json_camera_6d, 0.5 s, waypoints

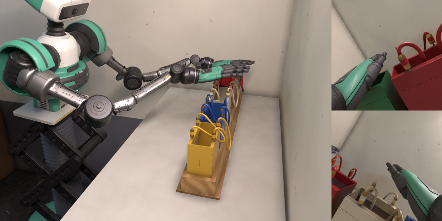R 249 -94 1240, 71 60 38, 70 -60 -38, 30, tips 56 104 74, 27 144 96, 4 153 102, -18 145 97, -40 123 85. L 343 -152 1513, 63 78 7, -73 56 39, 30, tips 55 -104 74, 27 -143 97, 4 -154 102, -17 -145 97, -40 -123 85. Base. Camera 641, -1 -91 -42
{"right": {"position": [0.249, -0.094, 1.240], "rotation": [0.002, -0.535, 0.845, 0.705, -0.599, -0.380], "gripper": 0.030, "thumb": [0.056, 0.104, 0.074], "index": [0.027, 0.144, 0.096], "middle": [0.004, 0.153, 0.102], "ring": [-0.018, 0.145, 0.097], "little": [-0.040, 0.123, 0.085]}, "left": {"position": [0.343, -0.152, 1.513], "rotation": [-0.265, 0.292, -0.919, -0.732, 0.559, 0.389], "gripper": 0.030, "thumb": [0.055, -0.104, 0.074], "index": [0.027, -0.143, 0.097], "middle": [0.004, -0.154, 0.102], "ring": [-0.017, -0.145, 0.097], "little": [-0.040, -0.123, 0.085]}, "base": [0.000, 0.000, 0.000]}

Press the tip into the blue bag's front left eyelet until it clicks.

{"right": {"position": [0.257, -0.090, 1.244], "rotation": [0.003, -0.534, 0.846, 0.708, -0.596, -0.378], "gripper": 0.029, "thumb": [0.055, 0.105, 0.074], "index": [0.027, 0.144, 0.096], "middle": [0.004, 0.153, 0.102], "ring": [-0.018, 0.145, 0.097], "little": [-0.040, 0.123, 0.085]}, "left": {"position": [0.346, -0.133, 1.518], "rotation": [-0.281, 0.271, -0.920, -0.716, 0.579, 0.390], "gripper": 0.030, "thumb": [0.055, -0.104, 0.074], "index": [0.027, -0.144, 0.097], "middle": [0.004, -0.154, 0.102], "ring": [-0.017, -0.145, 0.097], "little": [-0.040, -0.123, 0.085]}, "base": [0.000, 0.000, 0.000]}
